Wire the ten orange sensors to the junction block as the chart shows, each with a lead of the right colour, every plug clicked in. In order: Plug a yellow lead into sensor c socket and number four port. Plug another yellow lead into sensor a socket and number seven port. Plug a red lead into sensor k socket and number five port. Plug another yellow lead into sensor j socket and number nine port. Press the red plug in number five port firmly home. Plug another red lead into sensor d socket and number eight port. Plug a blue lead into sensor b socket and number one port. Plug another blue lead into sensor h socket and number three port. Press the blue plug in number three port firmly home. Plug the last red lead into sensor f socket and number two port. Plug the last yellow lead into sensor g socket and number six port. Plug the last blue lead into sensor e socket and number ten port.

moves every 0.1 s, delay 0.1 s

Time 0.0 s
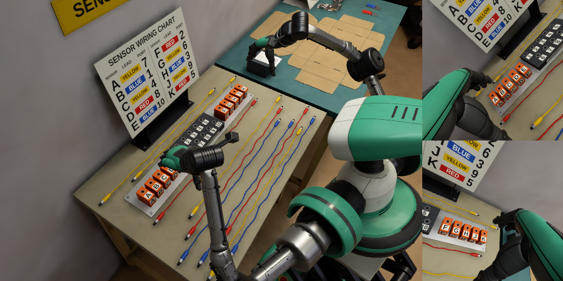C551 R544668472501600500433501575096t515488623i521606624m504606625r487607622l472604602e633661466 L481680363501600500566500425096t515512623i521394624m504394625r487393622l472396602e516689286

hold
Lm500502500
Li498500500m500519499r500511501l500502501
Li496500500m500544485r500542494l502524507
Li495500500m502554462r502563467l506554496
Lm502539457r503549448l507560468
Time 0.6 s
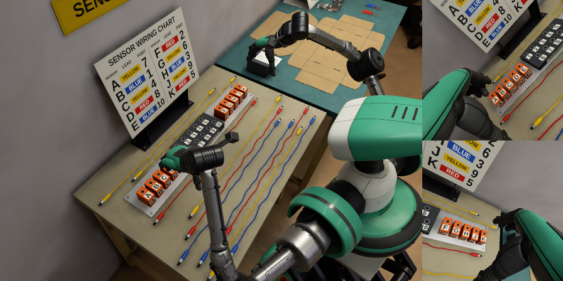C551 R544668472501600500433501575096t515488623i521606624m504606625r487607622l472604602e633661466 L481680363501600500566500425085t515512623i518395624m504429616r487425619l473412608e516689286

Li498500500m502516470l504537455
Ll501510466
Lm500501494l500500487
Lm500500496r500499495l501500495
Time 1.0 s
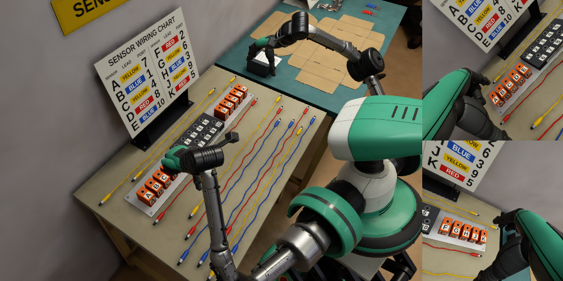C551 R544668472501600500433501575096t515488623i521606624m504606625r487607622l472604602e633661466 L481680363501600500566500425072t515512623i515395624m506456577r490460570l478462563e516689286

Rm500498500 Lm500500497l501499497
Ri498500500m500481499r500489501l500498501 Lr500500498l500499497
Ri496500500m500456485r500458494l502476507 Lr500500499l500499499
Ri495500500m502446462r502437467l506446496
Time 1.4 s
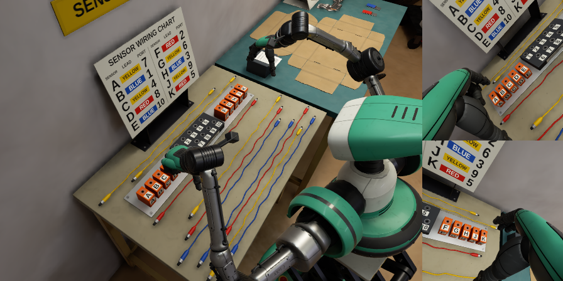C551 R544668472501600500433501575091t515488623i519605624m504582622r487588622l472597606e633661466 L481680363501600500566500425072t515512623i515394624m506456574r490460567l479461560e516689286

Rm502461457r503451448l507440468
Ri498500500m502484470r502479458l505463455
Rl501490466
Rm500499494
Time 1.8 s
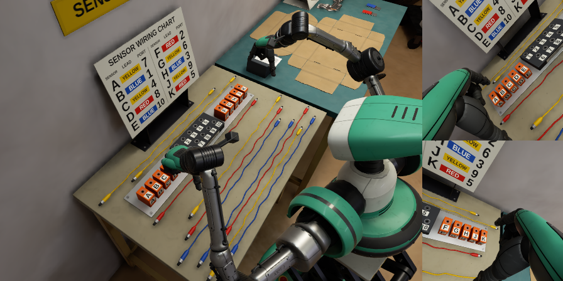C551 R544668472501600500433501575071t515488623i515605624m506544579r490540571l479538566e633661466 L481680363501600500566500425072t515512623i515394624m506456574r490460566l479461560e516689286

Rm500500496r500500498l500502495
Rm500500497r500500498l500501497 B500500506
Rr500500498l501500498 B500501520
Rr500500498 B499501538
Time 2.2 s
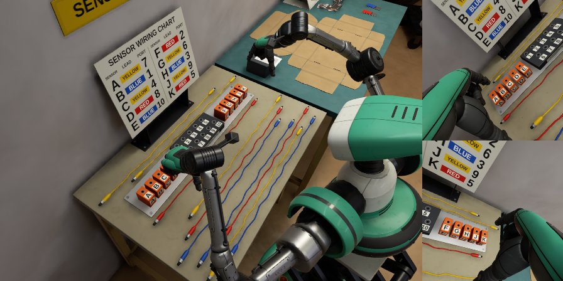C551 R541668471500600499432501573072t515488623i515606624m506544574r490539568l478539560e631661466 L480680360501600500568500427072t515512623i515394624m506456574r490460566l479461560e518689283

R499499498r500500498 L499500498 B499502553
B498502562
Rr500501499 B498503563
B498502557
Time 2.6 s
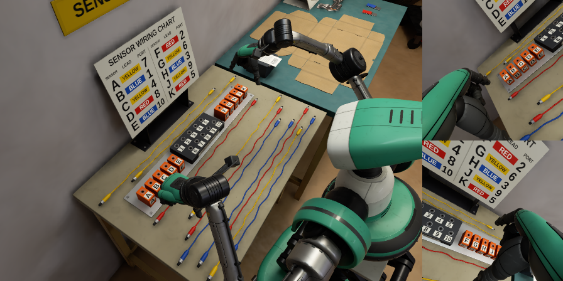C551 R523668453501600500421501561072t515488623i515606624m506544574r490540567l479539560e612661463 L481680334501600500579500438072t515512623i515394624m506456574r490460566l479461560e530689265

B499501544
B500500525
hold
hold
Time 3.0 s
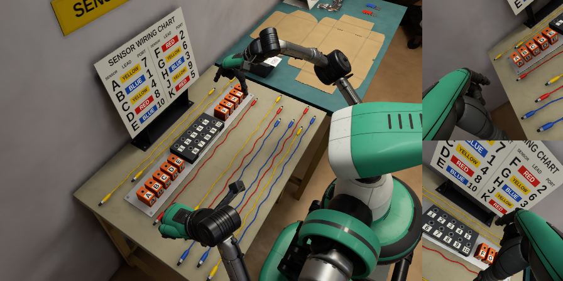C551 R515668444501600500416501554072t515488623i515606624m506544574r490540567l479539560e603661461 L483680321501600501584500445072t515512623i515394624m506456574r490460566l479461560e537689257

hold
hold
hold
hold
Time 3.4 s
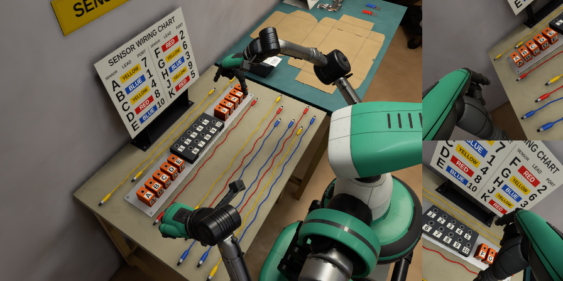C551 R515668444501600500416501554072t515488623i515606624m506544574r490540567l479539560e603661461 L483680321501600500584500445072t515512623i515394624m506456574r490460566l479461560e537689257

hold
hold
L500500500
L499502499
L497504499500499500500
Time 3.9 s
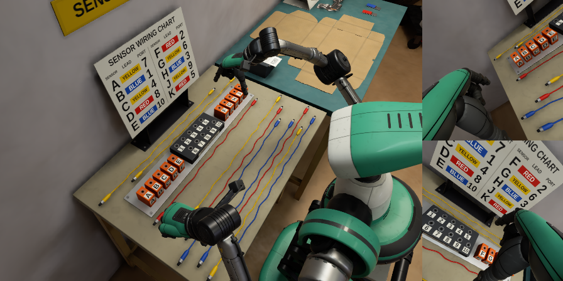C551 R515668444501600500416501554072t515488623i515606624m506544574r490540567l479539560e603661461 L482681321501600500584500445072t515512623i515394624m506456574r490460566l479461560e537689257

L495506500
L493508501500499499500
L491510501499499499500
Re500501500 L490512501499498499500e496506503
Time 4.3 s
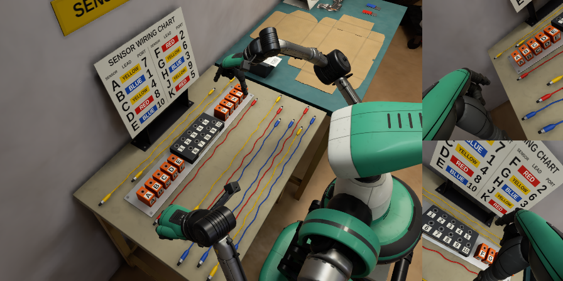C551 R515668444501600500416501555072t515488623i515606624m506544574r490540567l479539560e603661461 L479684321502600500584499446072t515512623i515394624m506456574r490460566l479461560e536691257

L490514503e493510505
L489514506499499500500e491511506
Re501498499 L488516509497499500500e491507507
L488515511497500501500e490506509
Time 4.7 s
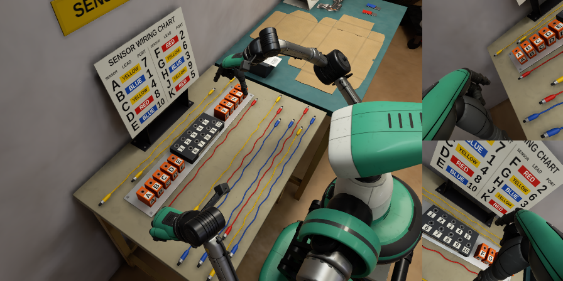C551 R515668444501600500416501554072t515488623i515606624m506544574r490540567l479539560e603661461 L475690323502600498585497448072t515512623i515394624m506456574r490460566l479461560e533694259

L488515513496500501500e488506510
L488515516495501502500e489503510
L489513518495501503500e488501512
L490512520494502503500e488500512
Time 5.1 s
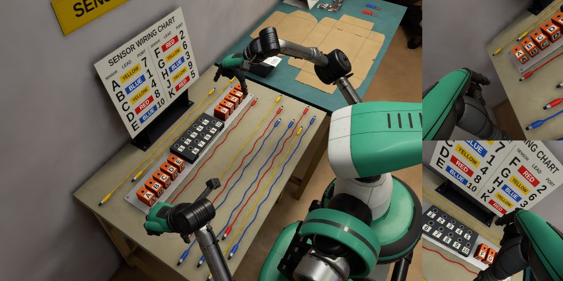C551 R515668444501600500416501555072t515488623i515606624m506544574r490540567l479539560e603661461 L470696329500600491585495447072t515512623i515394624m506456574r490460566l479461560e528696264

L490510521493502504500e487496514
L490508521492502505500e488493514
L491506521491502506500e488492515
L492503520491502507500e490490513
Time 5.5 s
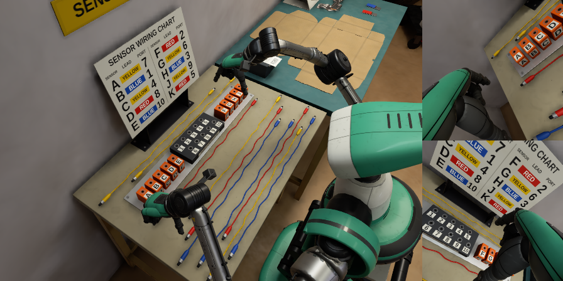C551 R514668444501600500416501554072t515488623i515606624m506544574r490540567l479539560e603661461 L466699338494598480584494445072t515512623i515394624m506456574r490460566l479461560e523694270

L492501517490502508500e491487513
L492498515490501509500e493485511
L492496513490501509500e494486510
L493496510490501509500e495485509
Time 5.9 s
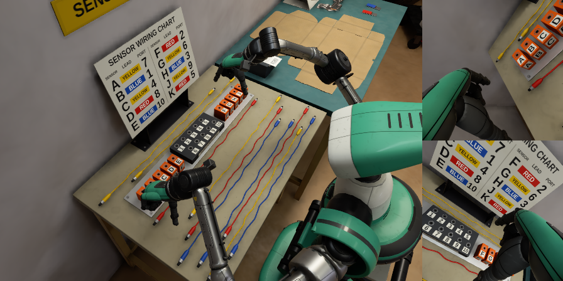C551 R515668444501600500416501555072t515488623i515606624m506544574r490540567l479539560e603661461 L462699343484593468583496445072t515512623i515394624m506456574r490460566l479461560e520690274

L493494507490500508500e496485508
L494493505491500508500e498485507
Re499501500 L494493503492499508500e499486506
L495493501493499507500e500487505
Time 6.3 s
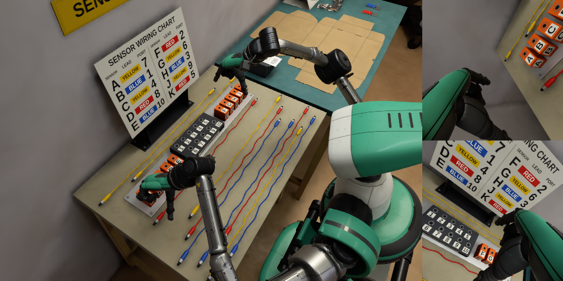C551 R515667444500600500416500554072t515488623i515606624m506544574r490540567l479539560e603660461 L458696345472585455583498445072t515512623i515394624m506456574r490460566l479461560e519682278

L495495500494499506500e500491504
L496493500495500505500e501490503
L498495499496500504500e501492502
L499496499497500503500e501495501
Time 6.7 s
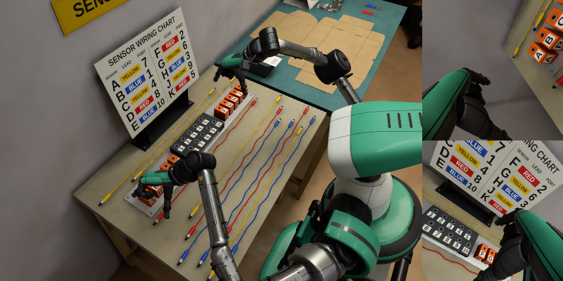C551 R514668444501600500416501555072t515488623i515606624m506544574r490540567l479539560e603661461 L456694345467579448584499446072t515512623i515394624m506456574r490460566l479461560e519679279

hold
hold
hold
hold
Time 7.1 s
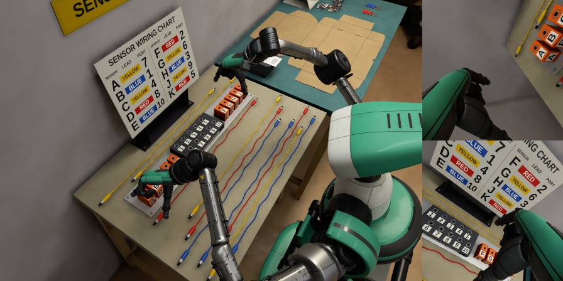C551 R514668444501600500416501555072t515488623i515606624m506544574r490540567l479539560e603661461 L456693345466578447584500446072t515512623i515394624m506456574r490460566l479461560e519678279

hold
hold
R498504508502500498500t500503501i500498501 L494501504t500497501i500502501
R496509517505500497500t500508502i500492502 L487502509t500492502i500508502
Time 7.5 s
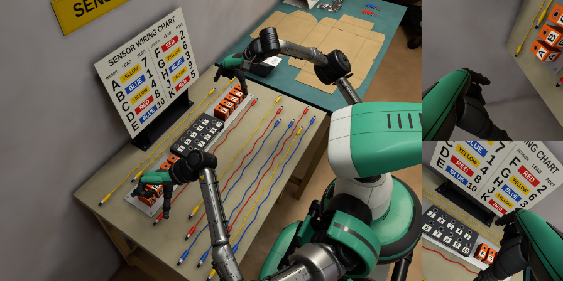C551 R514668445501600501416501554071t515488623i515605624m506544574r490540567l479539560e603661461 L456693345466578447584500446071t515512623i515395624m506456574r490460566l479461560e519678280

R492516528508500495500t500511501i500488501 L480503514t500489501i500512501
R490520536510500494500t500512500i500489500 L475504517t500488500i500511500
R489522541512500492500t500510500i500493499 L470505520t500490500i500507499
R489524544513500492500t500511500i500492500 L466506523t500489500i500508500
